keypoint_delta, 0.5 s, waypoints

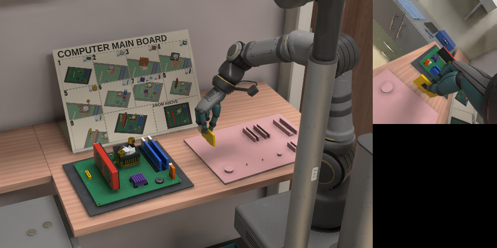R 68 847 1353, 1 100 0, -89 1 -46, 0, tips 13 31 105, 14 45 106, 5 37 55. Base. Camera 1831, 1 52 85, 100 -1 0

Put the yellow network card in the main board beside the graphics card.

R294476446497501500497500501t501509497i501491498m500500500 B500500500
